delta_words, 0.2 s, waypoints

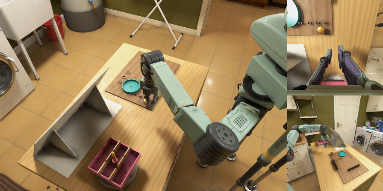R 35 744 588, 0 100 -1, 88 -1 -48, 18. Base. Camera 861, 0 76 65, 100 0 0

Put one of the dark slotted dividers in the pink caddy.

R right 21 down 4 away 51 tipaway 1 B500500500
